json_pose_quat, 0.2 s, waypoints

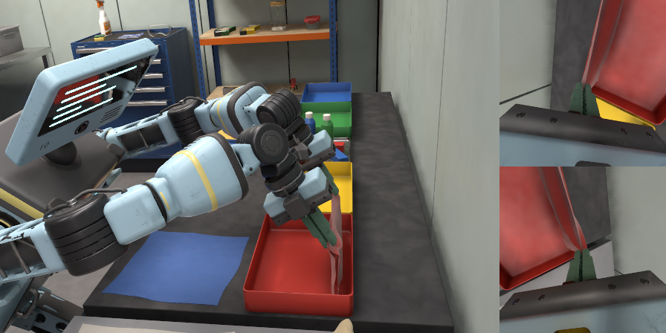R 739 -179 138, 51 -3 -86, 86 -5 51, 3. L 751 24 133, 49 -2 -87, -87 6 -49, 3. Base. Camera 732 -951 618, -14 91 -39, 99 12 -8
{"right": {"position": [0.739, -0.179, 0.138], "rotation": [0.192, 0.703, 0.660, 0.180], "gripper": 0.003}, "left": {"position": [0.751, 0.024, 0.133], "rotation": [0.179, -0.660, 0.706, -0.183], "gripper": 0.003}, "base": [0.000, 0.000, 0.000]}

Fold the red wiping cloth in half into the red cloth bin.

{"right": {"position": [0.739, -0.180, 0.138], "rotation": [0.193, 0.704, 0.660, 0.179], "gripper": 0.005}, "left": {"rotation": [0.180, -0.660, 0.706, -0.183], "gripper": 0.006}}
